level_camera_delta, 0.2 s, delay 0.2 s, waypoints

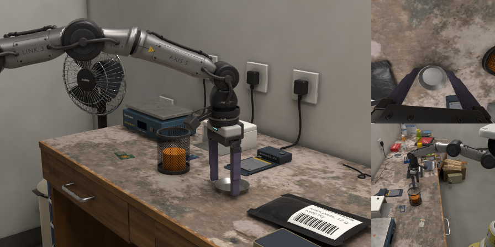R 86 427 1018, 3 100 2, -44 0 90, 80. Camera 448, 0 28 96, 100 0 0

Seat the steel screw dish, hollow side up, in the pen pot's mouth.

R505502503501500501500
